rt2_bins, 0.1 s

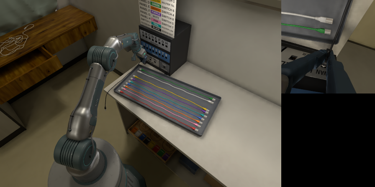R 756 350 809, 35 4 -93, -5 100 3, 5. Base. Camera 61 -424 1681, 40 50 -77, 70 -71 -9

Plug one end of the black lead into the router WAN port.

0 128 128 128 127 127 128 197 128 128 128
